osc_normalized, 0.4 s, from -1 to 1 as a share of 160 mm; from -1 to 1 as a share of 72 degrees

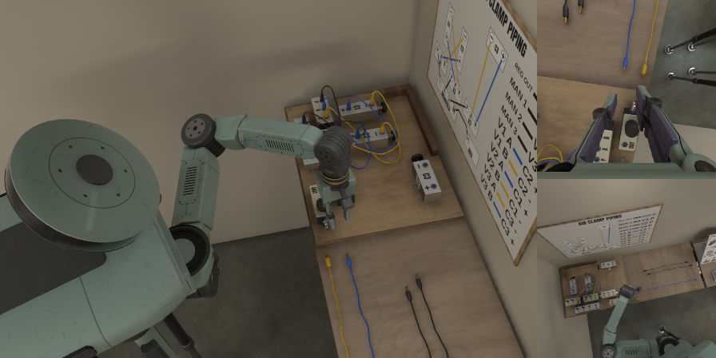R 620 11 141, -3 -11 -99, -98 18 1, 30. Base. Camera 244 -646 1326, 19 58 -80, 88 -45 -12

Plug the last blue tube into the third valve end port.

[-0.084, -0.378, -0.388, 0.105, -0.038, -0.172, 0.50, 0.000, 0.000, 0.000]
